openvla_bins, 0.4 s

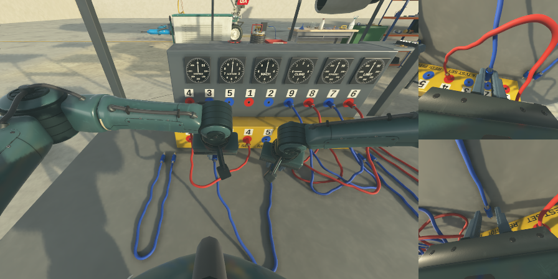R 227 91 551, 17 45 88, -92 -25 31, 31. L 17 51 493, 2 42 91, -100 -2 3, 14. Base. Head 0 40. Camera 449, 0 -77 -64

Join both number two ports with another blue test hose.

129 133 136 128 128 128 71 128 128 128 128 128 128 0 128 128 128 128 128
